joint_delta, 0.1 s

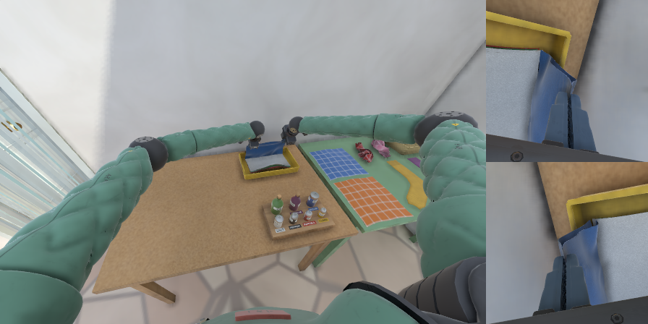R joints 86 55 -108 86 66 -43 -46, 946 -464 134, 52 0 -86, -86 0 -52, 2. L joints 77 -1 -95 64 -130 69 -15, 947 -240 134, 51 0 -86, 86 0 51, 2. Torso joints 788. Base. Head -12 42. Camera 150 -25 753, 72 -15 -68, -21 -98 0

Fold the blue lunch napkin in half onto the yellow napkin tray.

R488511503517471511523499 L495505489521479502525498 T501 B500500500
